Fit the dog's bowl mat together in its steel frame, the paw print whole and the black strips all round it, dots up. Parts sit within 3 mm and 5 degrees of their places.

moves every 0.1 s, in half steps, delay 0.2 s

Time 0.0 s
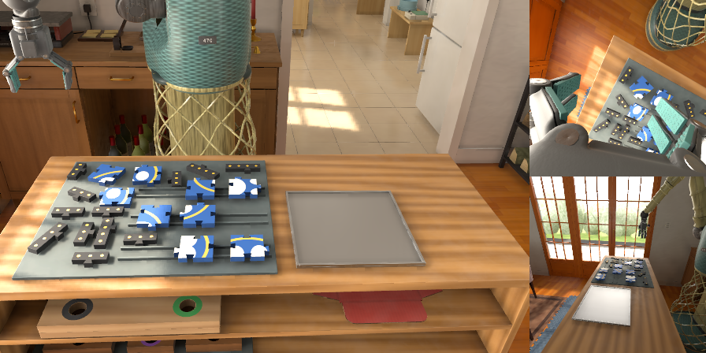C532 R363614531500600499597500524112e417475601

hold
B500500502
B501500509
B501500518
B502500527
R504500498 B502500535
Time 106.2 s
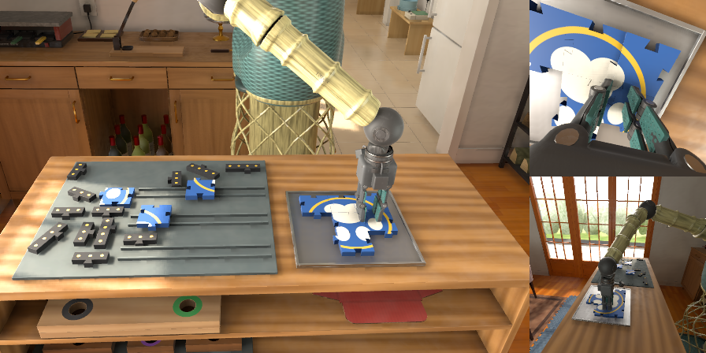C532 R570671485501600499600499503028e477552529

R502492501
R505488504
R509486508
R515490516
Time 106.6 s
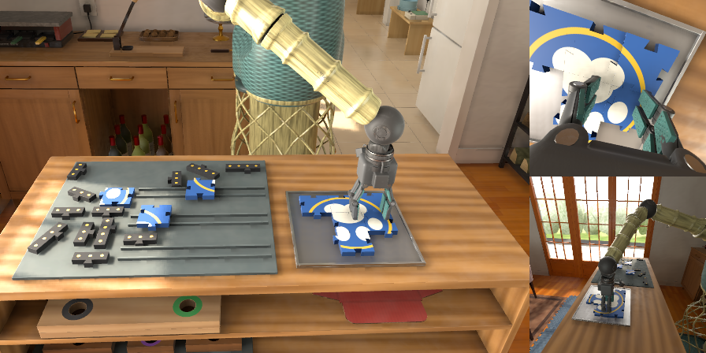C532 R570670485501600499600499503066e477550530

R520492520500498500500
R519496518e509496502
R514498514e506502500
R508500509
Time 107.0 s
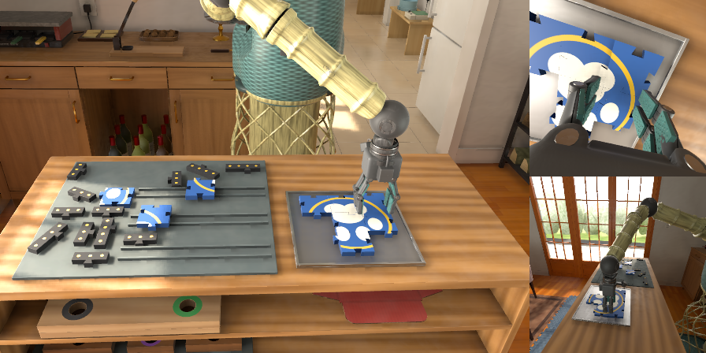C532 R574668489501600499600499504066e479548531

R505502504
R503508503
R502516501
R500520500
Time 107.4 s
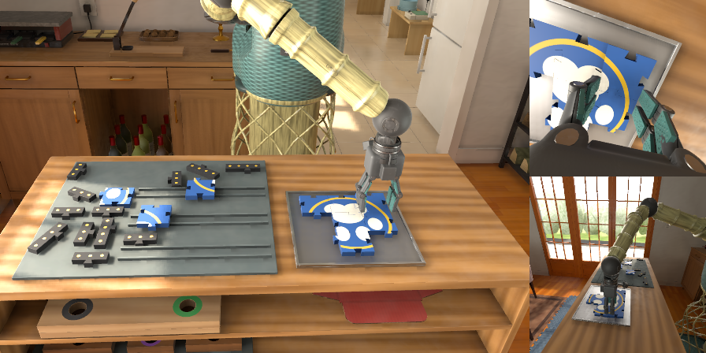C532 R575669490501600499600499504066e480549530

R500518500
R499514502
R499512502
R499516502
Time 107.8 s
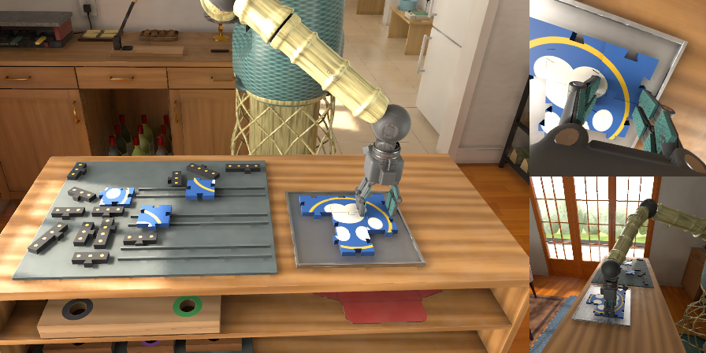C532 R575672490501600499600499504066e481550530

hold
R499516502500500500497
hold
R499516502500500500496
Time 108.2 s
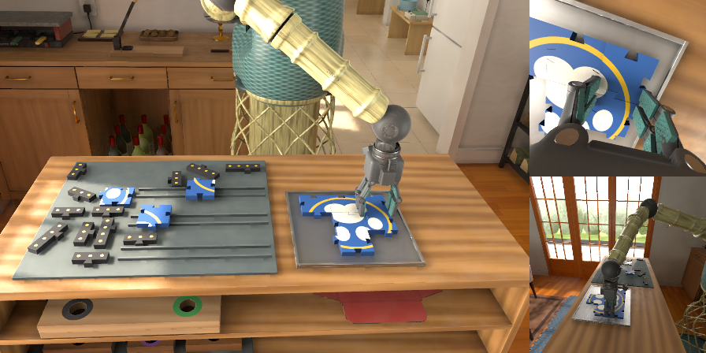C532 R575672490500600499600500504066e482550530

R499516502501500498509
hold
R499516502500500500490
R500516500500500500508
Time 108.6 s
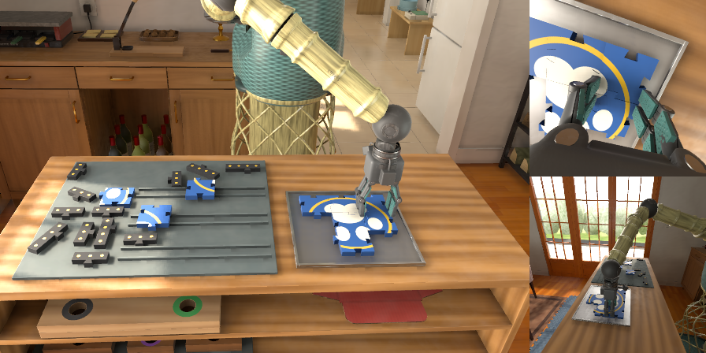C532 R575672490501600499600500504066e482550530

hold
R497518500500500500504
R497514500
R497506500
